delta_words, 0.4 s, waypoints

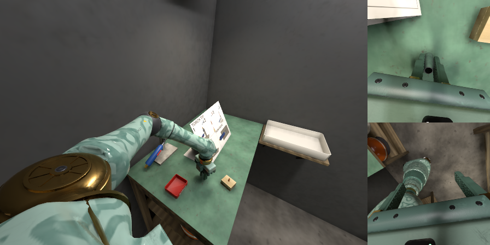R 386 266 -101, 0 100 0, 67 0 -74, 110. L 109 616 446, 1 100 0, 55 -1 -84, 20. Base. Head 48 31. Camera 1503, 0 52 85, 100 0 0

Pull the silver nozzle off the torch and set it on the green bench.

R right 0 L down 4 close 19 B500500500
